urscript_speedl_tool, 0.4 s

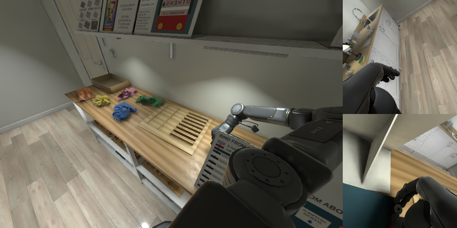R 271 553 406, 0 100 0, -88 0 -47, 20, tips 15 31 124, 24 66 125, 7 66 125, -9 40 61, -21 39 55. L -475 276 -138, 0 100 0, 96 0 -29, 96, tips 15 12 123, 21 -106 124, 4 -106 125, -13 -107 122, -28 -104 102. Base. Head -43 39. Camera 619, 0 62 78, 100 0 0

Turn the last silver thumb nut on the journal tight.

speedl(in_tool([-0.001, 0.001, -0.001, 0.00, 0.01, -1.60]), a=5) # right
rq_move(192) # right
set_thumb([0.000, -0.006, 0.000]) # right
set_index([0.000, 0.004, 0.000]) # right
set_middle([0.000, 0.003, 0.000]) # right
set_ring([-0.001, 0.001, 0.009]) # right
set_little([-0.002, -0.001, 0.009]) # right
speedl(in_tool([0.001, 0.000, 0.000, 0.00, 0.00, 0.00]), a=5) # left
rq_move(0) # left
set_thumb([0.000, 0.000, 0.000]) # left
set_index([0.000, 0.000, 0.000]) # left
set_middle([0.000, 0.000, 0.000]) # left
set_ring([0.000, 0.000, 0.000]) # left
set_little([0.000, 0.000, 0.000]) # left
set_base([0.000, 0.000, 0.000])
set_head([0.00, 0.00])
